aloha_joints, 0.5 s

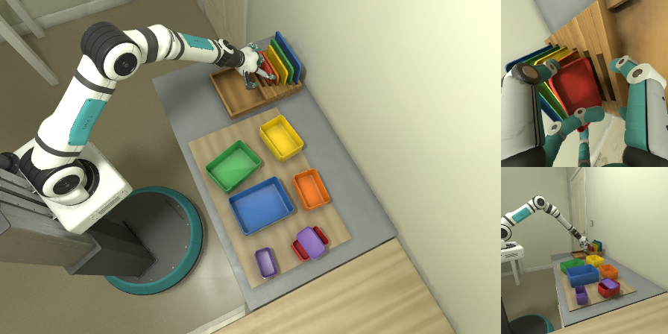R joints -1 49 86 -75 9 -14, 837 -24 113, 67 -14 -73, 10 99 -10, 125, tips 0 -71 147, 68 -22 147, 42 58 147, -41 54 146, 17 6 113. Torso joints 733. Base. Camera 227 -546 1104, 26 23 -94, 71 -71 2
[-0.017, 0.849, 1.503, -1.317, 0.157, -0.243, 0.79, 0.000, -0.071, 0.147, 0.068, -0.022, 0.147, 0.042, 0.058, 0.147, -0.041, 0.054, 0.146, 0.017, 0.006, 0.113, 0.733, 0.000, 0.000, 0.000]

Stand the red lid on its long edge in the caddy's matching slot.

[-0.010, 0.866, 1.506, -1.447, 0.149, -0.116, 0.69, 0.000, -0.063, 0.148, 0.067, -0.022, 0.147, 0.042, 0.058, 0.147, -0.034, 0.039, 0.146, 0.018, 0.006, 0.114, 0.733, 0.000, 0.000, 0.000]
